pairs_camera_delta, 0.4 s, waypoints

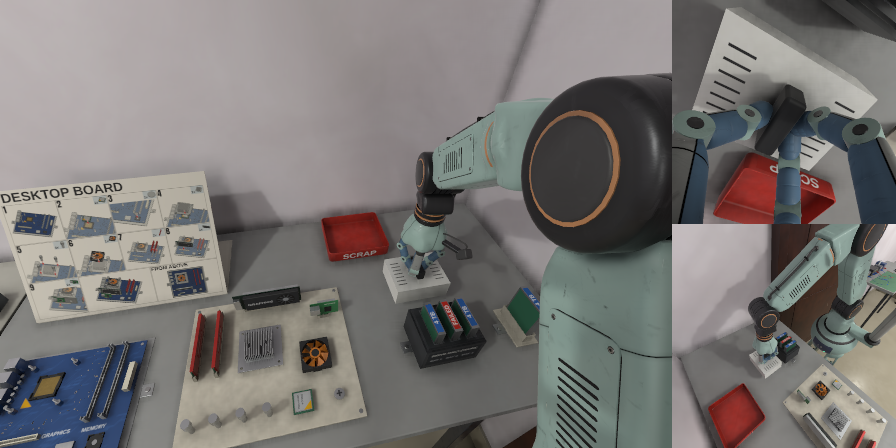R 183 98 692, 0 75 67, -98 12 -14, 9, tips 0 -17 145, 5 8 142, -5 8 142. Base. Camera 633, 0 -74 -67

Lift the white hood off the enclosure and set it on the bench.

position x=+0 y=+23 z=+22 rotation rx=+0.3 ry=+0.0 rz=+0.0 grip=+20 thumb thumb_x=+0 thumb_y=+33 thumb_z=-23 index index_x=-28 index_y=-21 index_z=-29 middle middle_x=+28 middle_y=-21 middle_z=-29 | base forward=+0 left=+0 turn_left=+0.0
